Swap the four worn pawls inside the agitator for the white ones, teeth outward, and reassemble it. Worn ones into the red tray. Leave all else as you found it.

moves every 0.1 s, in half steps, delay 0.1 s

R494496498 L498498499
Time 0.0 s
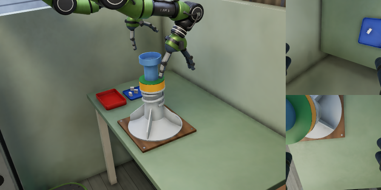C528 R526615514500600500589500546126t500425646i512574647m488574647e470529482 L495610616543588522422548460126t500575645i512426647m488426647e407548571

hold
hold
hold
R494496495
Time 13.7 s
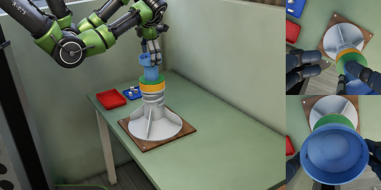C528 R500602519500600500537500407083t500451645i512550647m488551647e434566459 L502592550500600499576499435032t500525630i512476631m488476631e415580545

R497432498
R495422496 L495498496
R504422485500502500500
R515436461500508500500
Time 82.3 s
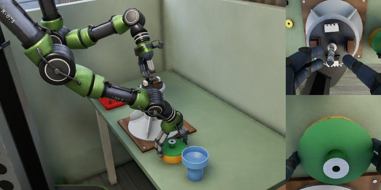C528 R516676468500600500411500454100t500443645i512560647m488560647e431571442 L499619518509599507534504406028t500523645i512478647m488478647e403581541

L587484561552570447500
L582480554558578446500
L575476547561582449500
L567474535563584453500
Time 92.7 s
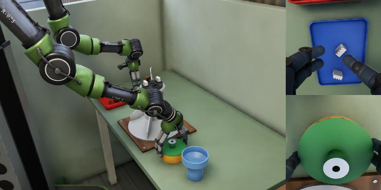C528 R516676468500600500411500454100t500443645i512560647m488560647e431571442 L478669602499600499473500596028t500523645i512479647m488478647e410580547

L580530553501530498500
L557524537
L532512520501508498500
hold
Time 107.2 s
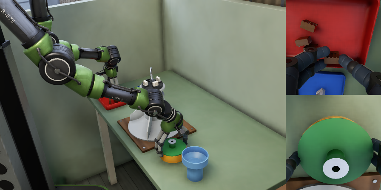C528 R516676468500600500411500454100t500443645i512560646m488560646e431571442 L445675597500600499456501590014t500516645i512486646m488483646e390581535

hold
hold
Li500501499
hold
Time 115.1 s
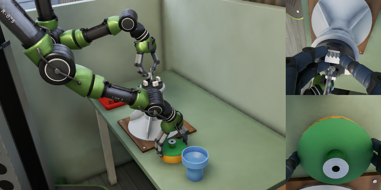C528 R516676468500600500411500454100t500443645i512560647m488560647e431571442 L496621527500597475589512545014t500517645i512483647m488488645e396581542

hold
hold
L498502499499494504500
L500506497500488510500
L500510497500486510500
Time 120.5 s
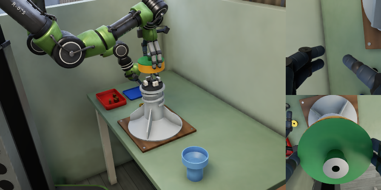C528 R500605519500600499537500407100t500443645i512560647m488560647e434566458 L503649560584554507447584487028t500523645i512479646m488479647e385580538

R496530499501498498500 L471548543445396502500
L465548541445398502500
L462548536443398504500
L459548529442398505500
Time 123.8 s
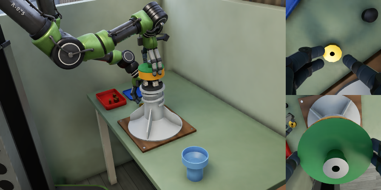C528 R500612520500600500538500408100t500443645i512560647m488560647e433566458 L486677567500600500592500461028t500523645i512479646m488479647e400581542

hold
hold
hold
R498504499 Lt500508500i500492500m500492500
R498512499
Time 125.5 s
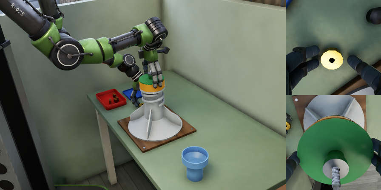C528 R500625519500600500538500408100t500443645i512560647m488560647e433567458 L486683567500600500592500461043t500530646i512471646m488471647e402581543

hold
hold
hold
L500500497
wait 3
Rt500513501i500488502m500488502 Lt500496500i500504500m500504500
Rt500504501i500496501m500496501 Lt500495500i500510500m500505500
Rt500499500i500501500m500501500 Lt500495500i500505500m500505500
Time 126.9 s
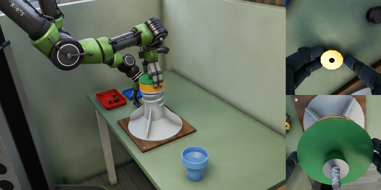C528 R500625519500600500538500408105t500440645i512563647m488563647e433567458 L486683566500600500592500461029t500524646i512478647m488477647e403581543

Ri500503500m500503500 Lt500490497i500507498m500507498
Lt500487496i500510497m500510497
Rt500499500
R497496498 L498496499i500511497m500510497
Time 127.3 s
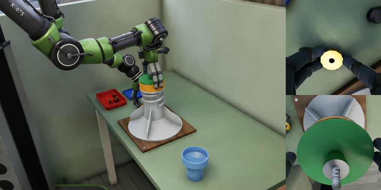C528 R500625519500600500538500408119t500432645i512567647m488567647e433567458 L486683566500600500592500461025t500521645i512479646m488479646e403581543

R497484498 L498484499
R498468496 L499468494
R493448487500502500500 L505442478
R484434472500504500500 L511416460
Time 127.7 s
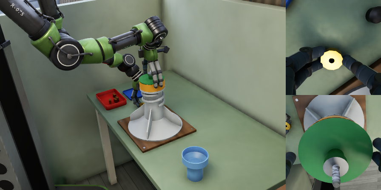C528 R500623519500600500538500408118t500432645i512567647m488567647e432567457 L486681566500600500592500461025t500521645i512480646m488479646e402581543

R463428440500510500500 L515392446
R445428411500516500500 L515376436
R431428387500526500500 L516366434
R425430375500532500500 L517360437
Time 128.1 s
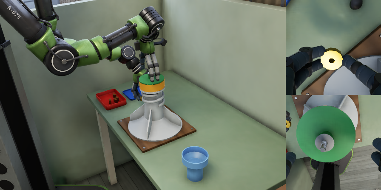C528 R496613513500600500534500406118t500432645i512567647m488567647e427571453 L488667559500600500592500461025t500521645i512480646m488479646e395581540

R426436378500536500500 L516358438
R431444387499538502500 L516358441
R447458412499534502500 L515360443
R461472439499528502500 L515360443
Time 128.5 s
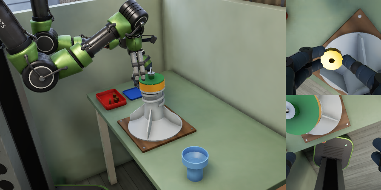C528 R485603494501600501517500401118t500432645i512567647m488567647e414577442 L491645550500600500592500461025t500521645i512480646m488479646e390581540

R479484465499518502500 L516360441
R488492483 L517362437
L520368429
R497498498500502500500 L522378418
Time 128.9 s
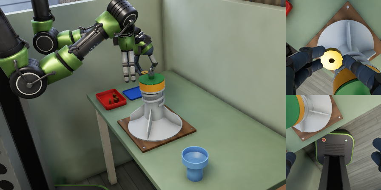C528 R481599486500600500505500400118t500432645i512567647m488567647e408579439 L493624541500600500592500461025t500521645i512480646m488479646e392581541

L526404406
L526434399
L524468412
L518490432
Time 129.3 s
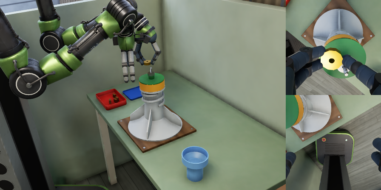C528 R480599486500600500504500400118t500432645i512567647m488567647e408579439 L498607527500600500592500461025t500521645i512480646m488479646e400581541

R497500500 L509500459
hold
hold
hold
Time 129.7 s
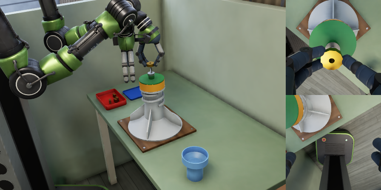C528 R480599486500600500504500400118t500432645i512567647m488567647e408579439 L500606519500600500592500461025t500521645i512480646m488479646e404581540

hold
hold
L500504500502500501500
L500510500503500502500
L500518500
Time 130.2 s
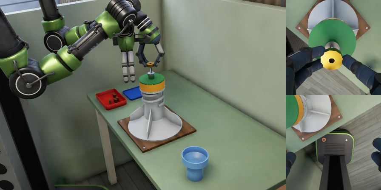C528 R480599486500600500504500400118t500432645i512567647m488567647e408579439 L500607518500600500592500461025t500521645i512480646m488479646e405581540

L497524500
L497528500502502501500
L497530500500510500500
L498520499500530500500
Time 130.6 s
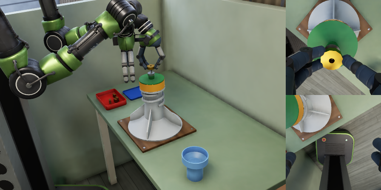C528 R480599486500600500504500400118t500432645i512567647m488567647e408579439 L500610519499600501592502461025t500521645i512480646m488479646e404581540

L497512498500554500500
L497504498500574500500
L497502498500588500500
L497500498500596500500
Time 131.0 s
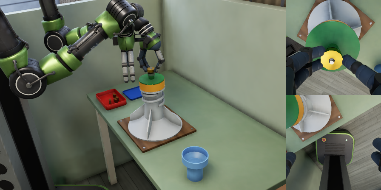C528 R480599486500600500504500400118t500432645i512567647m488567647e408579439 L500613519499600502581502441025t500521645i512480646m488479646e405581540

L497500498498598499500
L497500498498600499500
L497500498498600499500
L497500498500598500500
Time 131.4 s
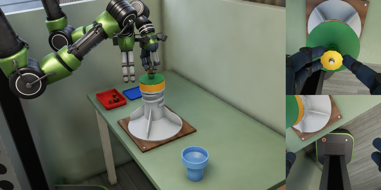C528 R480599486500600500504500400118t500432645i512567647m488567647e408579439 L500613518500600503542502409025t500521645i512480646m488479646e410580540

L497500498500592500500
L497500498500576500500
L497500498499556502500
L497500498499534502500
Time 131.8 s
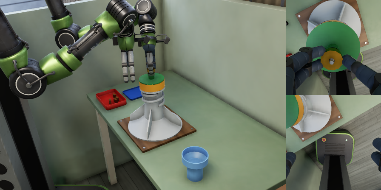C528 R480599486500600500504500400118t500432645i512567647m488567647e408579439 L500613518502600502493502400025t500521645i512480646m488479646e417579540

hold
L498500499
hold
hold
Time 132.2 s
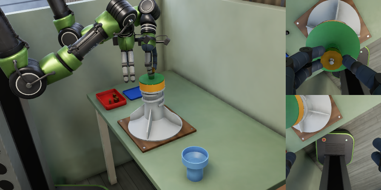C528 R480599486500600500504500400118t500432645i512567647m488567647e408579439 L500613518502600501478502402025t500521645i512480646m488479646e419579540

hold
Rt500493500i500507500m500507500 Lt500495499i500506499m500505499
Lt500501500i500501500m500501500
Lt500502500i500499500m500499500
Lt500503500i500497500m500497500
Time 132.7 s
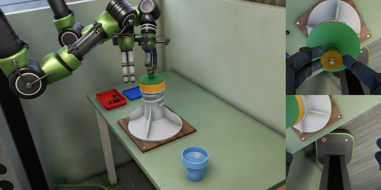C528 R480599486500600500504500400126t500425645i512574646m488574646e408579439 L500613518501600501478502402027t500522645i512479647m488478647e420579540

Lt500503500i500496500m500496500
Lt500506500i500493500m500494500
hold
hold
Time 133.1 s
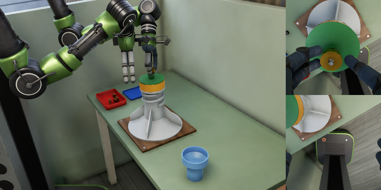C528 R480599486500600500504500400126t500425645i512574646m488574647e408579439 L500613518501600501478502402037t500527645i512474647m488473647e420579540

hold
Lt500501500
L497492500
L498478499
L498462509501494498500
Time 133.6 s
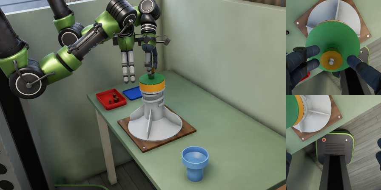C528 R480599486500600500504500400126t500425645i512574647m488574647e408579439 L500613518501600501478502402042t500530645i512471647m488471647e420579540

L500448526500480500500
R502498501500496500500 L502446550500458500500
R508498509500488500500 L503448571500430500500
R524498524500476500500 L502458578499408502500
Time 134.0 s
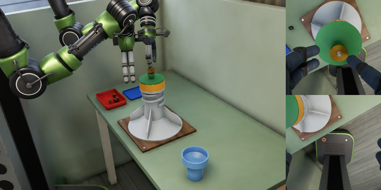C528 R481599486500600500505500400126t500425645i512574647m488574647e408579439 L500605522501600502491502400042t500530645i512471647m488471647e420579541

R547502544500464500500 L504468579499394502500
R569512562500456500500 L504478572497388500500
R586530575500454500500 L504486567498386499500
R583544573500462500500 L503492558498388499500
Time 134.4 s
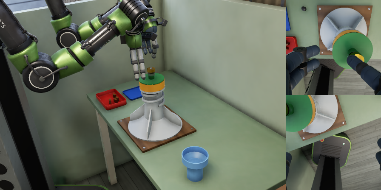C528 R488601493500600500523500403126t500425645i512574647m488574647e416577443 L501601535499600501545501411042t500530645i512471647m488471647e416580543

R565554559500474500500 L500496548500394497500
R539554538501484498500 L500498536500410497500
R518552519 L498498522500432497500
R505540507 L497496510501454498500
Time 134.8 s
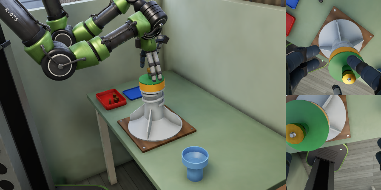C528 R498609502499600500537500407126t500425645i512574647m488574647e428571449 L502600543500600500585500448042t500530645i512471647m488471647e409581543

hold
hold
hold
hold
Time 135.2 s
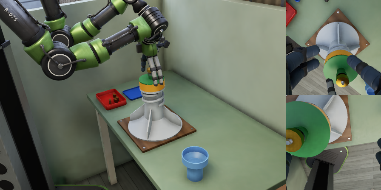C528 R499613503500600500538500408126t500425645i512574647m488574647e429571450 L501600543500600500592500461042t500530645i512471647m488471647e407581542

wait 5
L497498498
hold
hold
R522498507
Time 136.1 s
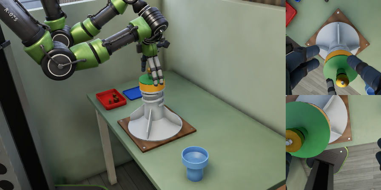C528 R499613503500600500538500407126t500425645i512574647m488574647e428571450 L501600543500600500592500461042t500530645i512471647m488471647e407581542

R549498516
R570498515
R577498505
R573498481t500506502
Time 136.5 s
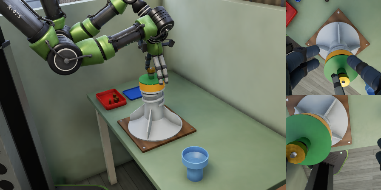C528 R505613505500600500539500408126t500419642i512574647m488574647e433568452 L501600543500600500592500461042t500530645i512471647m488471647e407581542

R555500457t500509504
R511502447t500510504
R466500453t500508504
R434498471t500501501
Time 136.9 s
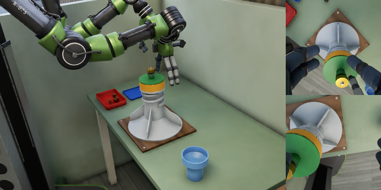C528 R513613500500600500538500407126t500426646i512574647m488574647e440564452 L502600543500600500592500461042t500530645i512471647m488471647e407581542

R419498490t500498499
R421502516t500493497
R441502540t500491496
R484500549t500488496 L499500502
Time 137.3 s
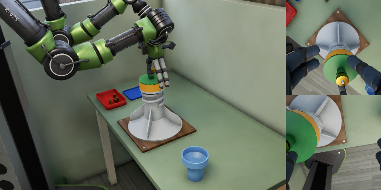C528 R502613498500600500538500407126t500431648i512574647m488574647e431570448 L501600543500600500592500461042t500530645i512471647m488471647e407581542

R529500544t500490496
R563500527t500497499
R575498508t500502501
R570498482t500506503
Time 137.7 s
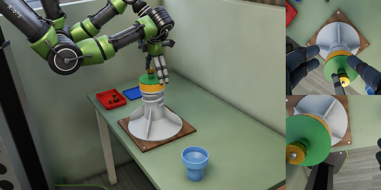C528 R506613505500600500539500408126t500417642i512574647m488574647e433568452 L501600544500600500592500461042t500530645i512471647m488471647e407581542

R552498457t500509504
R510500449t500510505
R466500453t500510504
R434498471t500504501
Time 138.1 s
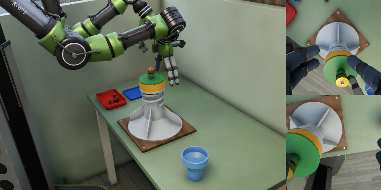C528 R513613500500600500538500407126t500425646i512574647m488574647e440564452 L502600543500600500592500461042t500530645i512471647m488471647e407581542

R419500490t500499499
R422500518t500494498
R442500541t500491497
R484500549t500489496
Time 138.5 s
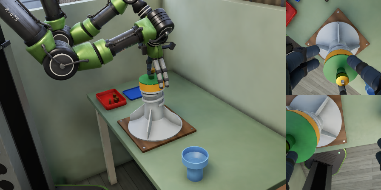C528 R502613498500600500538500407126t500432648i512574647m488574647e431570448 L501600543500600500592500461042t500530645i512471647m488471647e407581542

R531500542t500491496
R561500526t500496498
R577498509t500500501
R573496481t500505503
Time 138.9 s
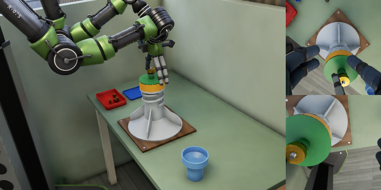C528 R505613505500600500539500408126t500418642i512574647m488574647e433568452 L501600544500600500592500461042t500530645i512471647m488471647e407581542

R553498458t500509504
R510500449t500510504
R465500454t500509503
R433498472t500502501
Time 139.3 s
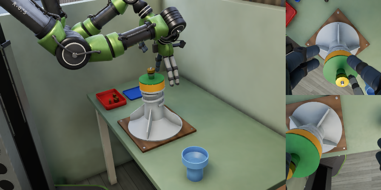C528 R513613500500600500538500407126t500426646i512574647m488574647e440564452 L502600543500600500592500461042t500530645i512471647m488471647e407581542

R417500488t500498499
R421502516t500493498
R441500540t500490496
R486500550t500489496
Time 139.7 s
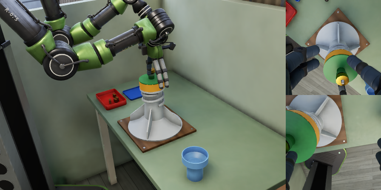C528 R502613498500600500537500407126t500431648i512574647m488574647e431570448 L501600543500600500592500461042t500530645i512471647m488471647e407581542

R531500545t500491496
R563500527t500497499
R575498508t500501500
R570496482t500506503
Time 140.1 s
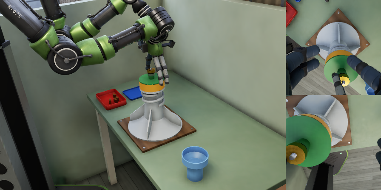C528 R506614505500600500539500408126t500418642i512574647m488574647e434568452 L501600544500600500592500461042t500530645i512471647m488471647e407581542

R552498457t500509504
R510500449t500510504
R466500453t500509504
R434498471t500502501
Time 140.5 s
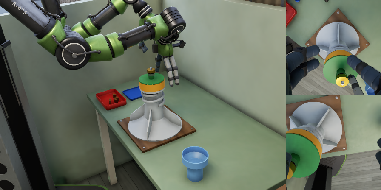C528 R513614500500600500538500407126t500426646i512574647m488574647e440564452 L502600543500600500592500461042t500530645i512471647m488471647e407581542

R419500490t500498499
R421502516t500493497
R441500540t500490496
R484500549t500488496
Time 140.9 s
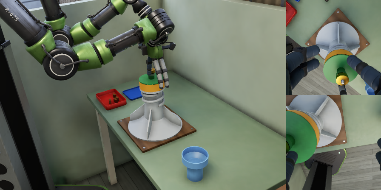C528 R502614498500600500538500407126t500432648i512574647m488574647e431570448 L501600543500600500592500461042t500530645i512471647m488471647e407581542

R529500544t500490496
R563500527t500498499
R575498508t500502501
R570496482t500506503
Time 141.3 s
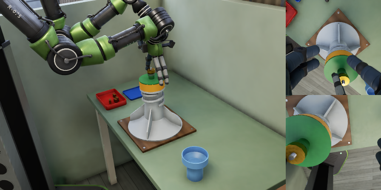C528 R506614505500600500539500408126t500418642i512574647m488574647e433568452 L501600544500600500592500461042t500530645i512471647m488471647e407581542

R552498457t500509504
R510500449t500510504
R466500453t500509504
R434498471t500503501
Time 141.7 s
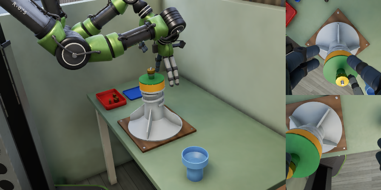C528 R513614500500600500538500407126t500426646i512574647m488574647e440564452 L502600543500600500592500461042t500530645i512471647m488471647e407581542

R419498490t500499500
R422502518t500494498
R441500540t500491497
R484500549t500488496
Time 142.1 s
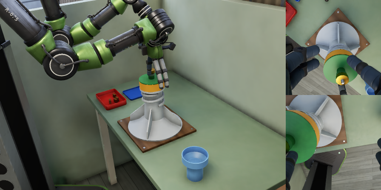C528 R502614498500600500538500407125t500432648i512574647m488574647e431570448 L501600543500600500592500461042t500530645i512471647m488471647e407581542

R529500544t500490496
R563500527t500497498
R575498508t500501500
R572496480t500506502
